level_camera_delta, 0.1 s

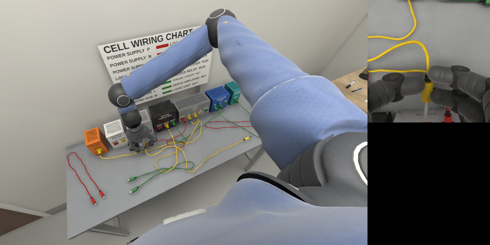R -212 742 416, 2 100 0, -95 2 -31, 4, tips 0 -16 159, 15 8 161, -15 13 160. Base. Head -26 52. Camera 830, 0 79 62, 100 0 0

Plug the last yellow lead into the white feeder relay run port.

R455507489500492502496t500512494i500490494m500490495 B500500500 E500500
